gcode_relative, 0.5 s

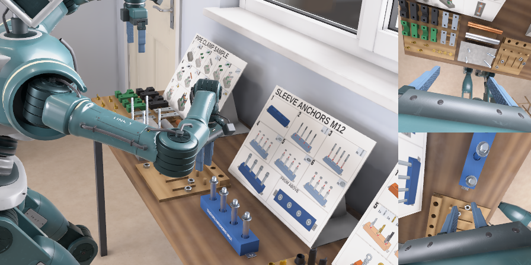R 448 -202 873, -2 -1 -100, -85 -53 2, 31. L 402 253 1089, 0 0 -100, 0 -100 0, 110. Base. Camera -84 -1330 1547, 38 82 -42, 92 -40 4

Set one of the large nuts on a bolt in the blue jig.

T1 G91 G1 X-1.5 Y58.6 Z-46.0 A-0.5 B-0.8 C-47.0 S30.5
